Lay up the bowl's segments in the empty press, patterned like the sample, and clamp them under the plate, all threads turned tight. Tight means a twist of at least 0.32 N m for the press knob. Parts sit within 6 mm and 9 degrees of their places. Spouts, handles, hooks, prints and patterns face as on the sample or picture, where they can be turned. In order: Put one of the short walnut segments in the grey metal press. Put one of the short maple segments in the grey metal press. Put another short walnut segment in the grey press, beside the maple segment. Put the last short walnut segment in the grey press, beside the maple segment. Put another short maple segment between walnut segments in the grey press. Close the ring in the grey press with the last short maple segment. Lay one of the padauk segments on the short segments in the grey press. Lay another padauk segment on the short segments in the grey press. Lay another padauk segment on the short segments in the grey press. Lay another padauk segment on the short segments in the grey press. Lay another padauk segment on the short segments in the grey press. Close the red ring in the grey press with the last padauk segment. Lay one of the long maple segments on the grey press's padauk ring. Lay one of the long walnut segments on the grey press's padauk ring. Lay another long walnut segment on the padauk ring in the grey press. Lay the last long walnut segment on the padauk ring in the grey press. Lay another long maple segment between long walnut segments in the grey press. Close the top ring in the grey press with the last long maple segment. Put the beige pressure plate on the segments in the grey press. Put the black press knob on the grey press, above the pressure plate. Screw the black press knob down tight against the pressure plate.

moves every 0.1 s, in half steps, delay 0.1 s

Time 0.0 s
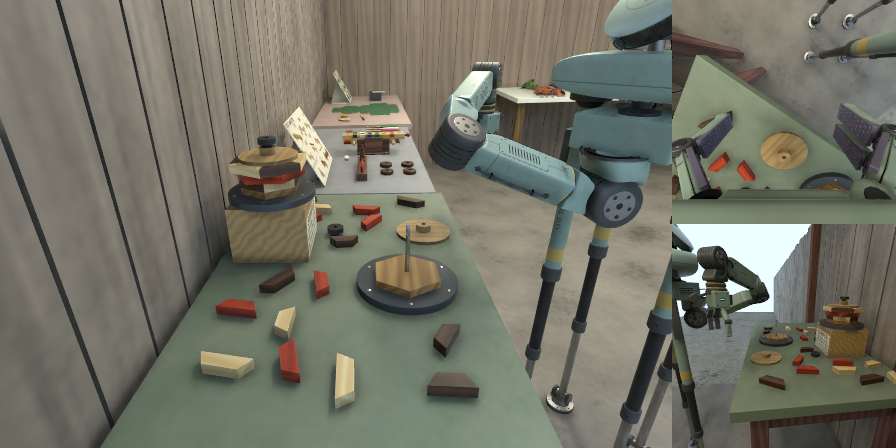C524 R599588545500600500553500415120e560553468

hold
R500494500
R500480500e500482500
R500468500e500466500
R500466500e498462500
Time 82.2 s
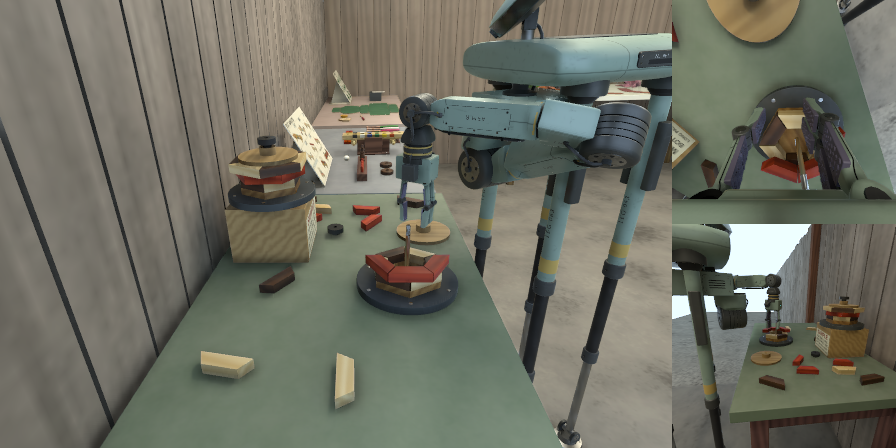C524 R540599482500600499581499442047e609544428

R462524597e356510486
R461526593502502499500e351514496
R460528595e346518511
R460532591503502501500e351528526
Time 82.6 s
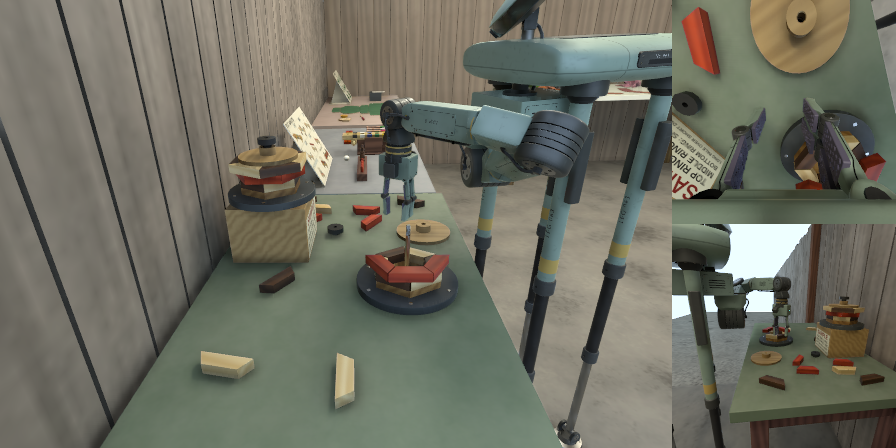C524 R532604502501600499580499440047e576546428

R459534593e359516540
R459536592501502502500e375500554
R462540588e378520559
R468538582503502501500e396530555
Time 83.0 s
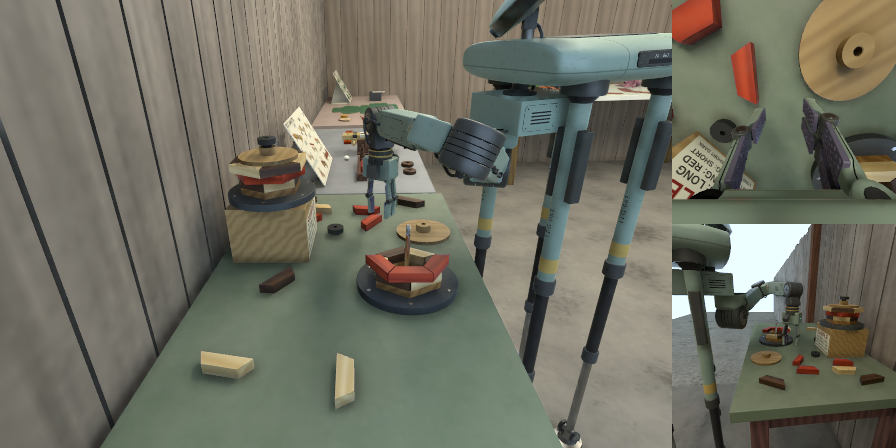C524 R523612522500600499580499440047e547549439

R480534568e426516550
R490524545
R495512518
hold
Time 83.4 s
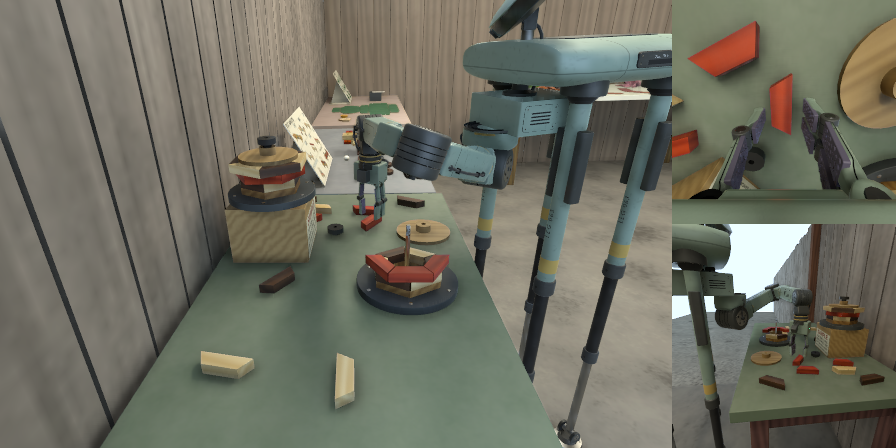C524 R519618535500600500579500439047e536551446

R499500498
hold
R498508501
R499526498500498500500
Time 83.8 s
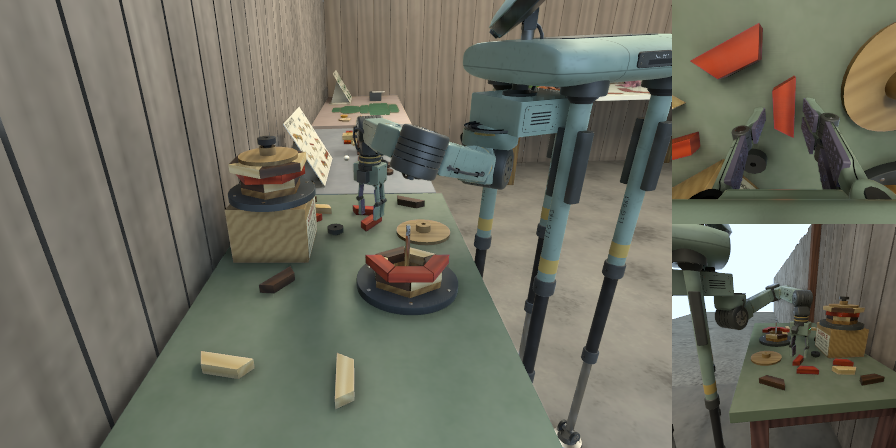C524 R519619535500600500579500439047e536552446

R499534498
R500526500
R500516500
hold
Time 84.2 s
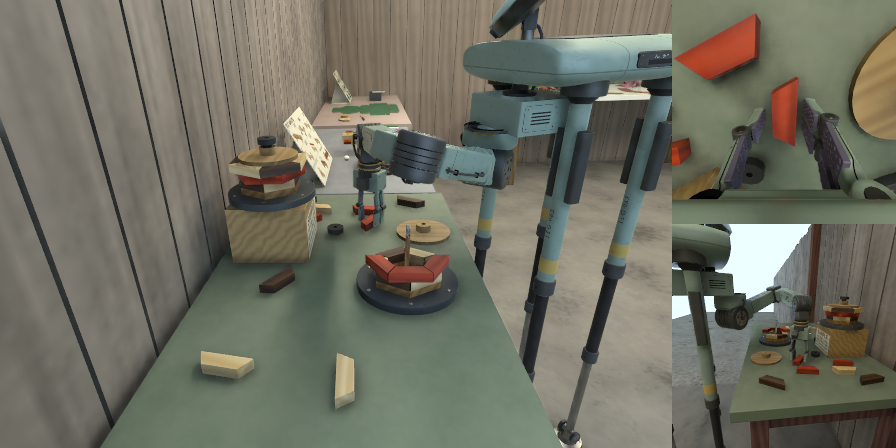C524 R519625535500600500580500440048e535554446

R500502500
hold
hold
R500500500500500500474
hold
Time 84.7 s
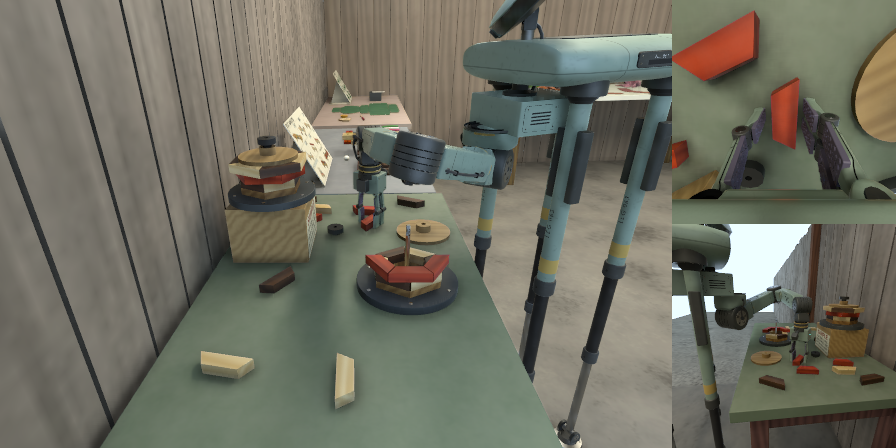C524 R519625535500600500580500440047e535554446

hold
hold
hold
hold
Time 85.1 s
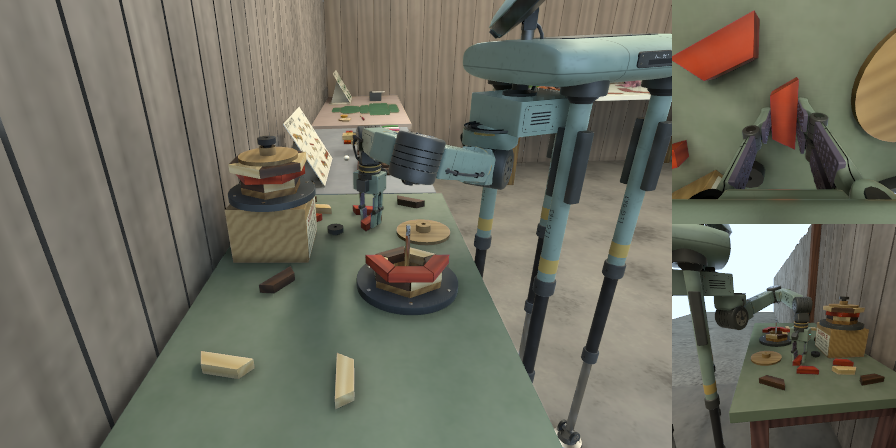C524 R519625535500600500580500440030e535554446

hold
hold
R500486500
R500460500
